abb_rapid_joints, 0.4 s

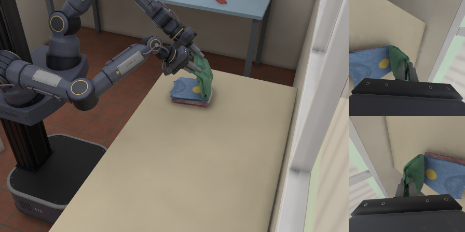R joints 3 92 91 63 -130 61 -44, 712 131 163, 71 39 -59, -61 -8 -79, 8. L joints 0 36 -3 90 -74 5 -28, 691 238 164, 79 -7 -61, 61 8 79, 8. Torso joints 489. Base. Camera 1043 -1069 996, -25 71 -65, 94 35 2
T_ROB_R: MoveAbsJ [2.7,92.1,91.2,63.2,-130.3,60.5,-43.9], vmax, fine, tool0;
T_ROB_R: g_MoveTo 8.4;
T_ROB_L: MoveAbsJ [0.4,35.8,-3.1,89.6,-74.3,5.0,-27.6], vmax, fine, tool0;
T_ROB_L: g_MoveTo 7.5;
Set_torso [489.0];
Set_base [0.0,0.0,0.0];

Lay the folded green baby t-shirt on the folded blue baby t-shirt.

T_ROB_R: MoveAbsJ [4.9,92.8,89.8,67.9,-132.1,60.8,-40.7], vmax, fine, tool0;
T_ROB_R: g_MoveTo 5.3;
T_ROB_L: MoveAbsJ [-17.3,38.7,-29.1,93.6,-67.6,-7.9,-23.6], vmax, fine, tool0;
T_ROB_L: g_MoveTo 5.8;
